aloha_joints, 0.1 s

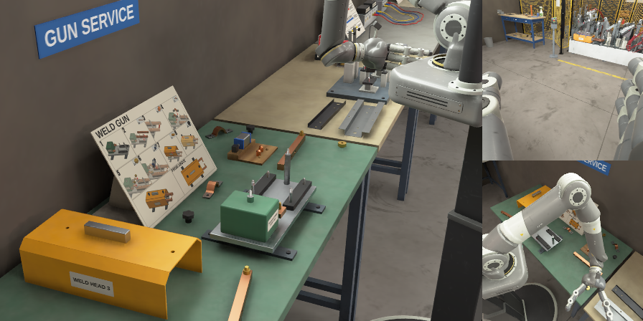R joints -7 56 -17 110 -85 99 -140, 381 -293 326, -56 -83 -7, -83 56 -1, 152, tips 0 -92 176, 30 90 178, 0 90 178, -30 90 178. Torso joints 995. Base. Camera -703 1428 851, 68 -60 -42, -66 -75 0
[-0.124, 0.979, -0.293, 1.926, -1.486, 1.730, -2.436, 1.00, 0.000, -0.092, 0.176, 0.030, 0.090, 0.178, 0.000, 0.090, 0.178, -0.030, 0.090, 0.178, 0.995, 0.000, 0.000, 0.000]

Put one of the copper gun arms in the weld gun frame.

[-0.125, 0.981, -0.293, 1.923, -1.485, 1.733, -2.439, 1.00, 0.000, -0.092, 0.176, 0.030, 0.090, 0.178, 0.000, 0.090, 0.178, -0.030, 0.090, 0.178, 0.995, 0.032, 0.002, 0.109]
